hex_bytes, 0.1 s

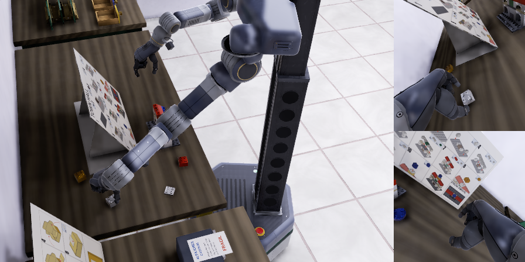R -198 1140 1550, 0 100 0, -95 0 -30, 35, tips 15 12 125, 15 81 125, 6 44 74, -9 40 65, -21 39 59. L -268 1192 953, 0 100 0, 62 0 -79, 34, tips 15 -13 124, 15 -80 125, 6 -43 74, -10 -40 66, -21 -39 60. Base. Camera 1243, 1 69 73, 100 -1 0

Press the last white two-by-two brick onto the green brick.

800800800800800800A348008008008008008008008008008008008008008008008007FF840800800800B81800800800800800800800800800800800800800800800800800800
